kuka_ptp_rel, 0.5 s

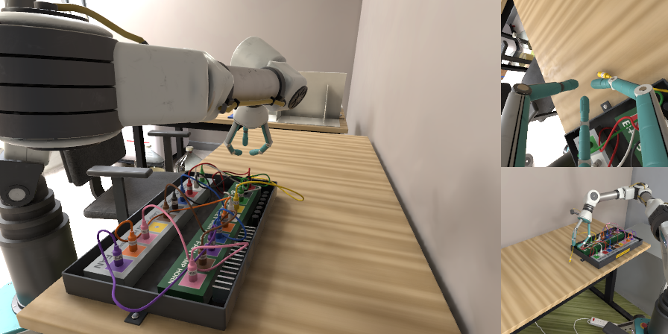R joints 134 84 -122 114 -59 56 -49, 530 -212 108, 24 61 -75, -28 -70 -66, 23, tips 0 -18 200, 16 9 199, -15 9 199. Torso joints 154. Base. Camera 186 -887 346, 44 82 -36, 89 -46 2

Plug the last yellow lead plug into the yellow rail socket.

PTP_REL {A1 -1.23, A2 -5.16, A3 -0.16, A4 -2.55, A5 -1.16, A6 1.36, A7 -2.65}
GRIP(22.4)
